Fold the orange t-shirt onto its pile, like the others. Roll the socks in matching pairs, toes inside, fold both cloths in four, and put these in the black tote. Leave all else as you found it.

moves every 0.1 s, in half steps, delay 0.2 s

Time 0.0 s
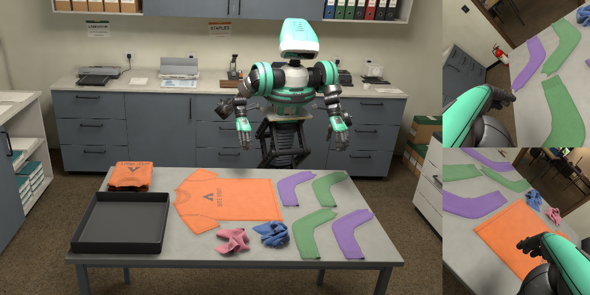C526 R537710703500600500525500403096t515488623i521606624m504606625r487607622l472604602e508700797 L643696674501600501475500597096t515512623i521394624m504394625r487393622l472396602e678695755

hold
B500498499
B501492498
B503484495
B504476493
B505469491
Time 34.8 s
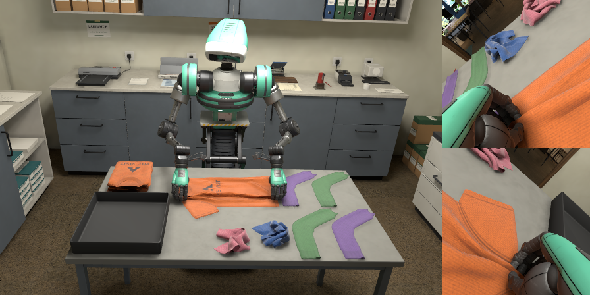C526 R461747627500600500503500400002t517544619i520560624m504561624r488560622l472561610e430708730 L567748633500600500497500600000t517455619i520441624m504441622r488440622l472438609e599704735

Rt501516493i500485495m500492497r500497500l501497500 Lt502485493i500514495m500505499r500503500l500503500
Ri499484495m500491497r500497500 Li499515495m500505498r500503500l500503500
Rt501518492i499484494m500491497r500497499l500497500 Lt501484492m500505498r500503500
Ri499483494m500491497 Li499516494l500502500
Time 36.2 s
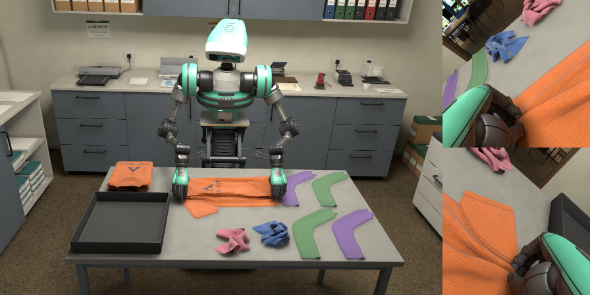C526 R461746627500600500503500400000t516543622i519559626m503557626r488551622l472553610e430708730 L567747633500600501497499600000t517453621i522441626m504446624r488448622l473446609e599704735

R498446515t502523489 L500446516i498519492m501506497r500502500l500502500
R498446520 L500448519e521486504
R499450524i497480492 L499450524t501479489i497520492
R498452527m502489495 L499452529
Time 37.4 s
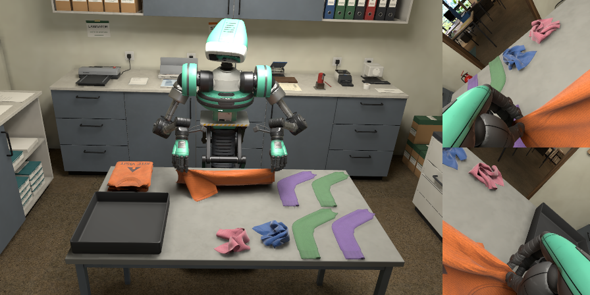C526 R460717646500600500503500400000t519542622i524558627m504556626r487549622l473550610e422707736 L567717651500600500496500600000t517454621i522441626m504448623r488450622l473448609e611698742

R498470546 L498470546
R499470548 L497470549
R497472549 L498472550
R498474550 L499476552
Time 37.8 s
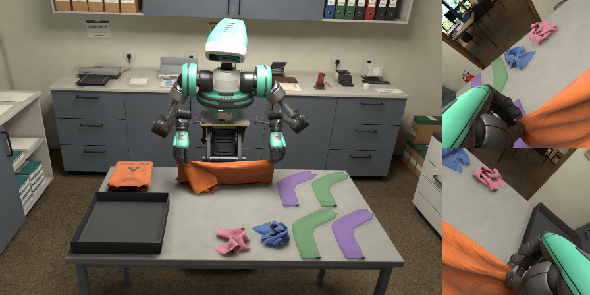C526 R460711654500600500503500400000t519542622i524558627m504556626r487549622l473550610e420707739 L567711660500600500496500600000t517454621i522441626m504448623r488450622l473448609e613697746

R498478546e485496518 L498480546
R499484536e488496515 L499486536
R499492522e494498509 L499490522
hold
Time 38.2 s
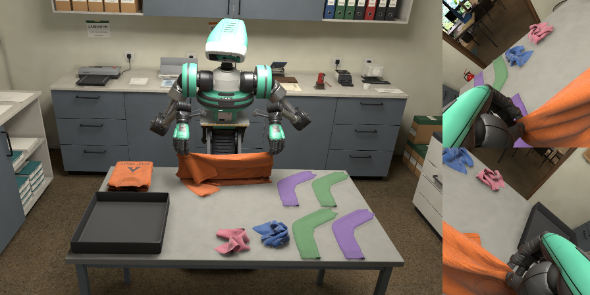C526 R459706664500600500503500400000t519542622i524558627m504556626r487549622l473550610e417707743 L566706670500600500496500600000t517454621i522441626m504448623r488450622l473448609e617695751

hold
hold
hold
hold
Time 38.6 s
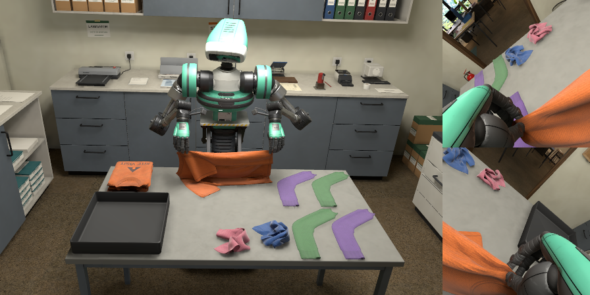C526 R460705666500600500503500400000t519542622i524558627m504556626r487549622l473550610e416707745 L566706672500600500496500600000t517454621i522441626m504448623r488450622l473448609e617695753

hold
hold
hold
hold
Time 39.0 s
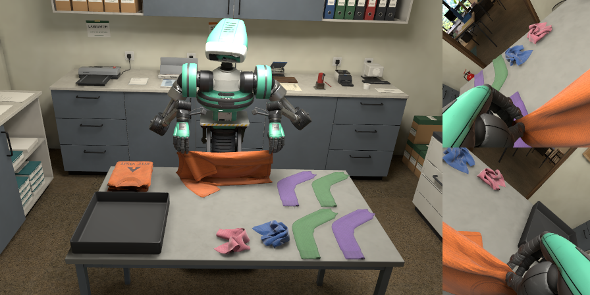C526 R460705666500600500503500400000t519542622i524558627m504556626r487549622l473550610e416707745 L566706672500600500497500600000t517454621i522441626m504448623r488450622l473448609e617695753

hold
hold
hold
hold
hold
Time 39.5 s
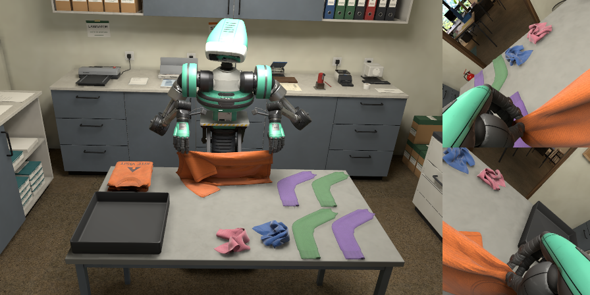C526 R460705666500600500503500400000t519542622i524558627m504556626r487549622l473550610e416707745 L566706672500600500497500600000t517454621i522441626m504448623r488450622l473448609e617695753

hold
hold
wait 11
R500508493 L501508494
R501520486502500499500 L502520487503500501500
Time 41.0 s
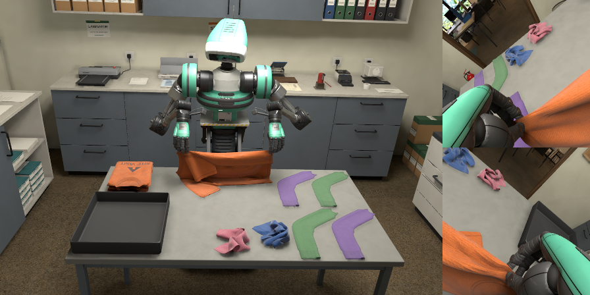C526 R460705666500600500503500400000t519542622i524558627m504556626r487549622l473550610e416707745 L566706672500600500497500600000t517454621i522441626m504448623r488450622l473448609e617695753

R501530478504500500500 L499530479
R501536471504500500500 L499536472504500500500
R501540467504500500500 L501540471504500500500
R501540467504500500500 L501540471504500500500
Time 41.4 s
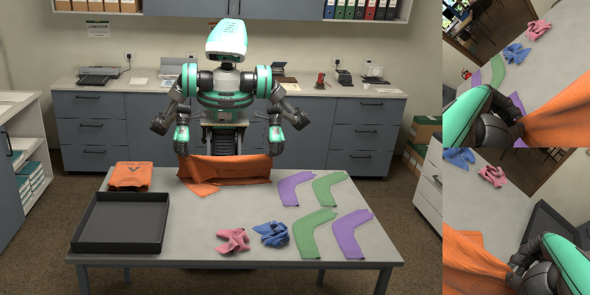C526 R460711662500600503503503400000t519542622i524558627m504556626r487549622l473550610e417707744 L566712668500600503497497600000t517454621i522441626m504448623r488450622l473448609e616696751

R502538468506500501500 L501538471504500500500
R502538468506500501500 L502538468506500501500
R502540468504500500500 L502538468506500501500
R502540468504500500500 L502540468506500501500
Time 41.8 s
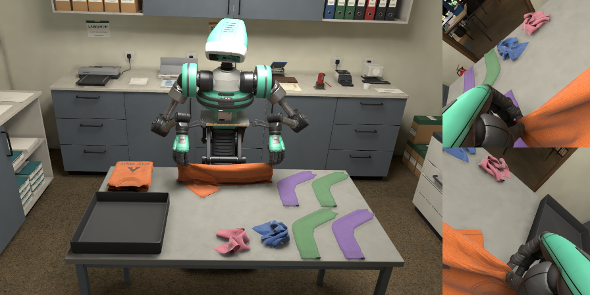C526 R460720655500600507503507400000t519542622i524558626m504556626r487549622l473550610e419708741 L567720661500600507497493600000t517454621i522441626m504448623r488450622l473448609e613698748

R502540468506500501500 L501538467504500500500
R502538468506500501500i495480492 L501540467506500499500
R501538467506500499500 L502538466507500500500
R500536465506500499500t500524488 L502536466506500501500
